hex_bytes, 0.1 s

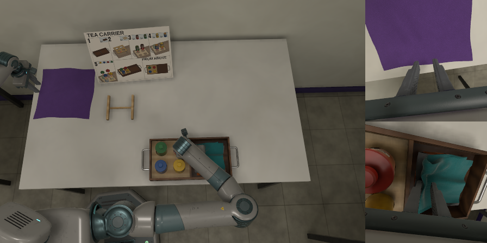R 81 1371 270, 31 95 1, 95 -31 3, 22. L -770 1333 640, 0 100 0, 1 0 -100, 33. Base. Camera 1417, 0 95 32, 100 0 0

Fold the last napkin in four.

800800800800800800D3D800800800800800800BE1800800800
